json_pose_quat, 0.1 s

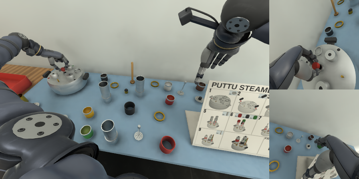R 508 35 308, 0 0 -100, 100 0 0, 96, tips 15 -12 123, 21 106 124, 4 106 125, -13 107 122, -28 104 102. L 333 760 136, 0 0 -100, -97 25 0, 18, tips 15 -31 124, 24 -63 125, 6 -63 125, -10 -43 56, -22 -41 51. Base. Head 35 45. Camera 116 47 535, 58 41 -71, 57 -82 0
{"right": {"position": [0.508, 0.035, 0.308], "rotation": [0.000, 0.707, 0.707, 0.000], "gripper": 0.096, "thumb": [0.015, -0.012, 0.123], "index": [0.021, 0.106, 0.124], "middle": [0.004, 0.106, 0.125], "ring": [-0.013, 0.107, 0.122], "little": [-0.028, 0.104, 0.102]}, "left": {"position": [0.333, 0.760, 0.136], "rotation": [0.002, -0.613, 0.790, 0.000], "gripper": 0.018, "thumb": [0.015, -0.031, 0.124], "index": [0.024, -0.063, 0.125], "middle": [0.006, -0.063, 0.125], "ring": [-0.010, -0.043, 0.056], "little": [-0.022, -0.041, 0.051]}, "base": [0.000, 0.000, 0.000], "head": [0.612, 0.787]}

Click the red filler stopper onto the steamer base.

{"left": {"position": [0.334, 0.761, 0.131], "rotation": [0.002, -0.613, 0.790, -0.002], "gripper": 0.003, "thumb": [0.018, -0.057, 0.114], "index": [0.022, -0.049, 0.120], "middle": [0.005, -0.052, 0.120], "little": [-0.021, -0.042, 0.051]}}
